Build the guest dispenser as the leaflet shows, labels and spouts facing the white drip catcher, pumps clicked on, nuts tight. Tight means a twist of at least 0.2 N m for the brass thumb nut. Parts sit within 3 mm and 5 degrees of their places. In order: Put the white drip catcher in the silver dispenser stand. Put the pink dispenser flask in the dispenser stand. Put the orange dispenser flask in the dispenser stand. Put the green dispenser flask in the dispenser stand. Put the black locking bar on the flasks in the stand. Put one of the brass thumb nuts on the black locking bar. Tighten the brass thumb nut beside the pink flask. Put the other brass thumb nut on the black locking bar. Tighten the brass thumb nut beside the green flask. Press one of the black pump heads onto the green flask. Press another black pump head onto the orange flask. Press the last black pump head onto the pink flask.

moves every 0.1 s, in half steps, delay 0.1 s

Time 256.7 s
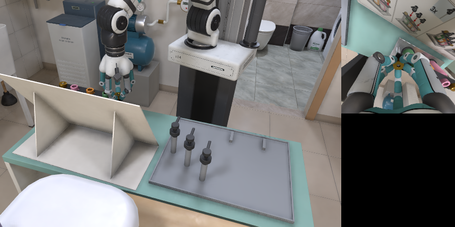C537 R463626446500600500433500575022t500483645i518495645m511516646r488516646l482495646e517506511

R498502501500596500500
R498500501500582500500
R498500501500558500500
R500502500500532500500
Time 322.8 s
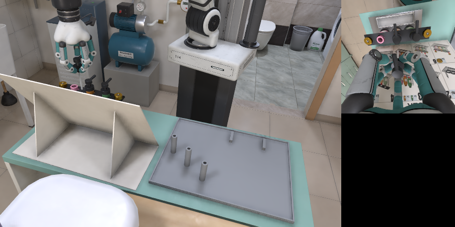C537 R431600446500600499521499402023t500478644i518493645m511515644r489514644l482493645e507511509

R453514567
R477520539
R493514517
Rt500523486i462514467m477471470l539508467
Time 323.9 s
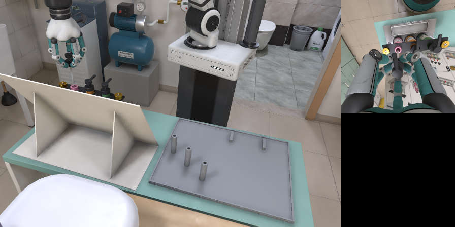C537 R422604458500600500521500402023t500478644i518493645m511514644r489514644l482492645e503511513

hold
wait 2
R501508502
R503522501
R503542501
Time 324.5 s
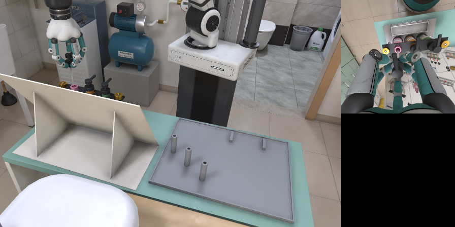C537 R422604458500600500521500402023t500478644i518493645m511514644r489514644l482492645e503511513

R501556502
R500562500
R501558502t500523486i462513466m478471471l539511466
R501546502
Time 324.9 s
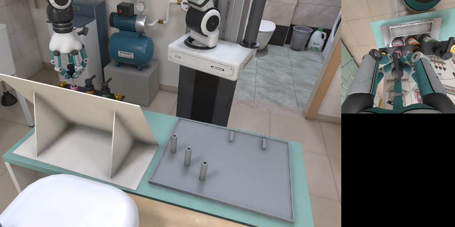C537 R422616458500600500521500402023t500478644i519493645m511515644r489514644l482492645e500513511

R502534504
R501528502
R501524502i460514465
R501516502
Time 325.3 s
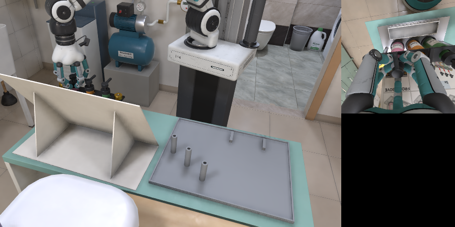C537 R422624458500600500521500402023t500477644i519492645m511514644r489514644l481492645e497515509

hold
R503506501
R503498501
R501492502
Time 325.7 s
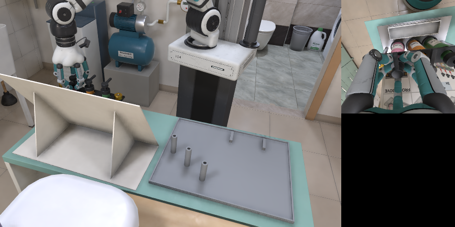C537 R422625458500600500521500402023t500477644i519492645m511514644r489514644l481492645e497516509

R502488504
R502486504
hold
R501490502
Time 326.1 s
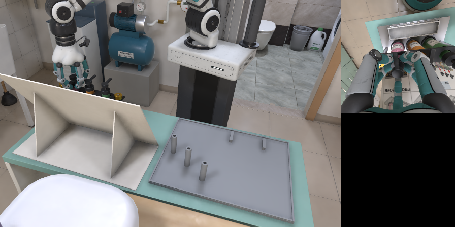C537 R422624458500600500521500402023t500477644i519492645m511514644r489514645l481492645e497515510

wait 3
Rt500522486i460514463l540512465
hold
hold
R501494502498498501500
R501498502
R501500502500498500500
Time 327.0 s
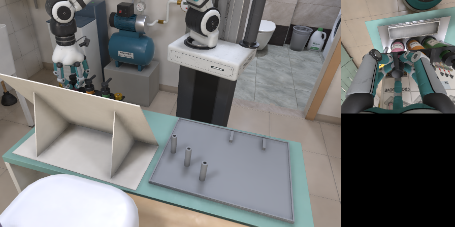C537 R422624458500600499522499402023t500477644i519492645m511514645r489514645l481492645e498515510

R502502499
hold
R503502501
hold
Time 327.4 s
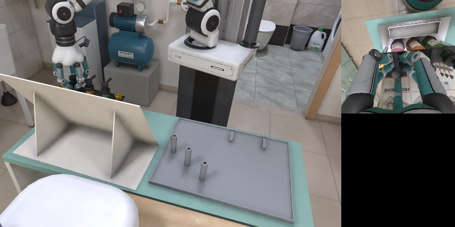C537 R422624457500600500522500403023t500477644i519492645m511514644r489514645l481492645e497515509

R502500504
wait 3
Rt500512494i476508484m488484488r512483487l524507485
R501496502t500499500i499500500m500499500r500499500l501500500
Ri500500501m500501500r500501500l500500501
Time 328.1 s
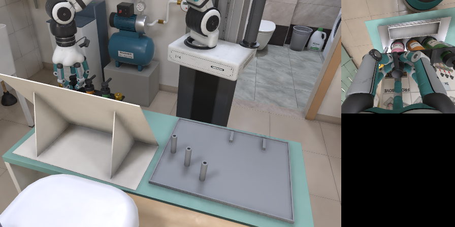C537 R422625458500600500522500403024t500477644i520492646m512515645r489515645l481492645e497515509

Ri500500499l500500499
Rt500500499i500500499m500500499r500500499l500500499
Ri500500499m500500499r500500499
Rt500495500i504499500m503504500r497503500l496499500
R501494502t500488501i512497500m508512500r492512500l488497500
R503480501t500485502i516496500m509514501r490514501l485496500
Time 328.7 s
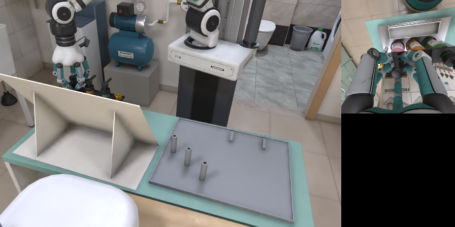C537 R422625458500600500522500403031t500474644i523491646m514517645r487517645l478491646e497515509

R503462501t500486501i514497500m509513501r490514501l485496500
R504444503497500504500t500488501i512497501m508511501r492511501l487497501
R505434504495500507500t500490501i510497501m507509501r493509501l489497501
R514440509486500521500
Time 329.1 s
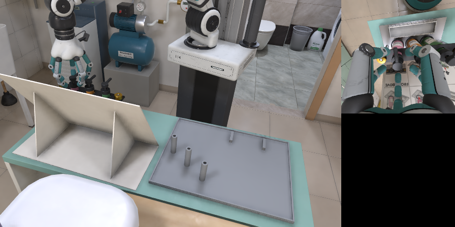C537 R423616458498600498522499403071t500454646i541487646m525534646r475534646l459487646e502512513

R524454512477500534500t500498500
R533464517470500542500t500501500m501502500
R533470517469500545500
R534472518472500541500
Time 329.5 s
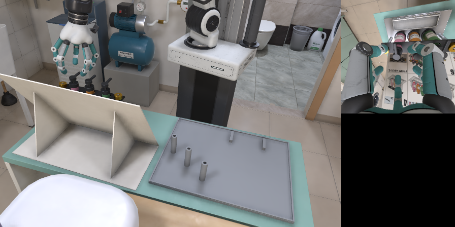C537 R426607459477596484524489403080t500451647i546485647m528538647r472538647l454485647e516504522

R540474520477498534500
R551470525485498519500
R560468530
R553472524
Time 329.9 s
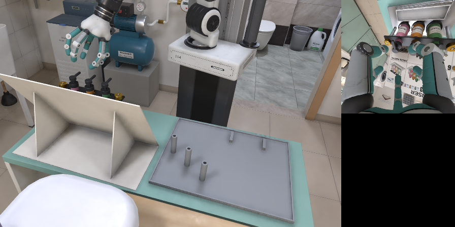C537 R434601463456584468528479406080t500452647i546485647m528539647r472538647l454485647e534499535

R539482518499500498500
R519492511
R505498504
hold
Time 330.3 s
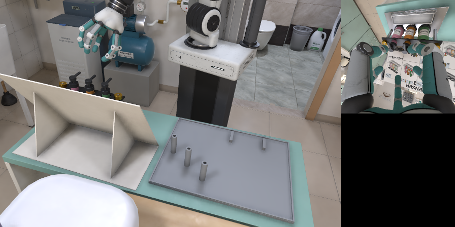C537 R443597467456583467528478407080t500452647i546485647m529539647r472538647l454485647e544499541

hold
hold
hold
hold
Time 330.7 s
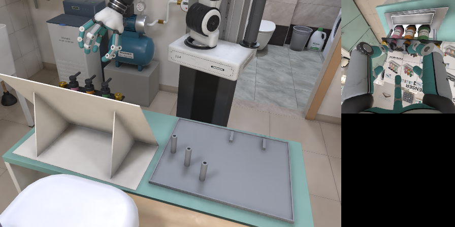C537 R443597467456584467528478407080t500452647i546485647m529539647r472538647l454485647e544499541

hold
R498498501
hold
hold
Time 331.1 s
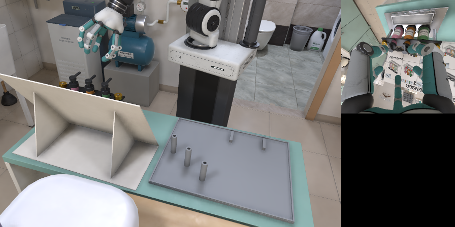C537 R443597467456584467528478407080t500452647i546485647m529539647r472538647l454485647e543499541

R499500503
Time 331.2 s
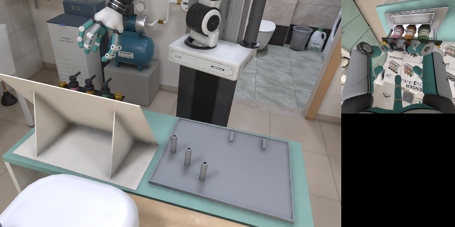C537 R443597467456584467528478407080t500452647i546485647m529539647r472538647l454485647e543499541

hold
hold
hold
hold
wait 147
done
